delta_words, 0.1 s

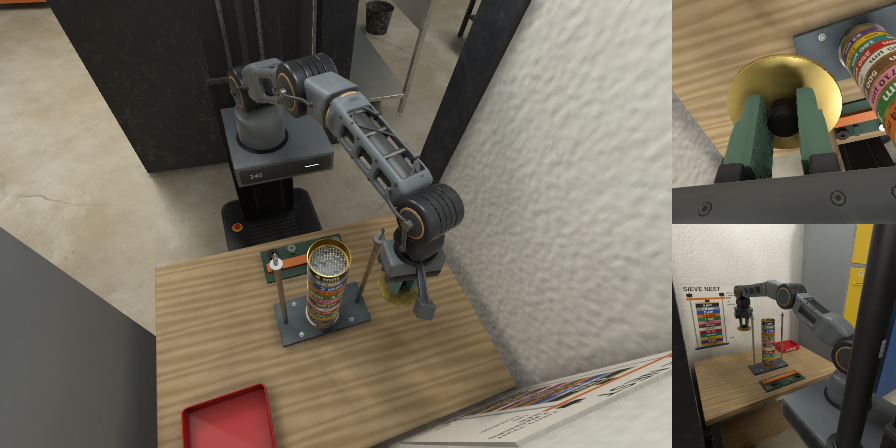R 163 534 246, 2 99 -11, -98 0 -18, 21. Base. Camera 807, 6 82 57, 100 -8 0

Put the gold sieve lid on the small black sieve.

R left 32 up 46 near 10 ccw 1 close 20 B500500500
